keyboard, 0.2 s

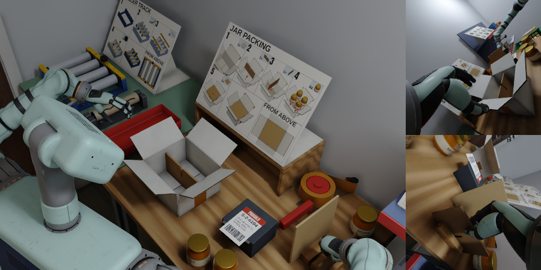R 338 995 615, 25 94 24, -63 -4 78, 1, tips 13 32 104, 18 45 106, 4 46 105. L -252 841 991, 49 86 -9, -85 50 15, 56, tips 13 -5 104, 18 -73 105, 4 -74 105. Base. Camera 1084, 0 68 74, 100 0 0

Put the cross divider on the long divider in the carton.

R> r2 x1 index 0 -1 0 middle 0 -2 -1
